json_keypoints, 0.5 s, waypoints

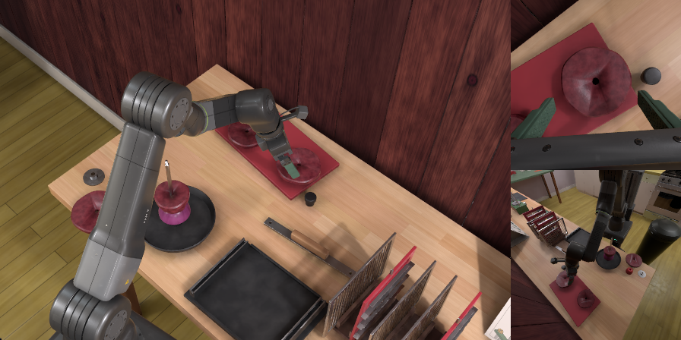R 701 -56 86, 28 -25 -93, -66 -75 0, 110. Base. Camera -244 -587 1420, 51 34 -79, 56 -83 0
{"arm": {"points": [667.6, -26.4, 197.5, 744.3, -7.6, 86.2, 658.2, -104.8, 86.2]}, "base": [0.0, 0.0, 0.000]}

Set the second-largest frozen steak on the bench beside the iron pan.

{"arm": {"points": [700.5, -54.2, 166.6, 745.9, -8.2, 46.4, 656.0, -101.8, 46.8]}}
